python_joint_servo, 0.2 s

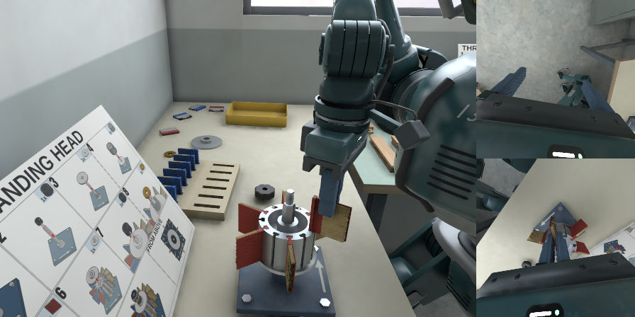R joints 152 -3 -121 106 -26 59 111, 298 54 178, 0 0 -100, 65 76 0, 6. L joints 140 25 66 116 50 70 94, -4 561 175, -1 0 -100, 84 -54 -1, 110. Torso joints 282. Base. Camera 472 428 449, -11 -88 -45, -99 12 0
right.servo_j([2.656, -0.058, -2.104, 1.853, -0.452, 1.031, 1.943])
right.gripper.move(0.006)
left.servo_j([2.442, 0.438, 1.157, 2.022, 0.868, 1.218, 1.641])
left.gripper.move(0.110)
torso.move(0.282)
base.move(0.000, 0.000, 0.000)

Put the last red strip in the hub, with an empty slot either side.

right.servo_j([2.651, -0.064, -2.108, 1.859, -0.456, 1.020, 1.947])
right.gripper.move(0.000)
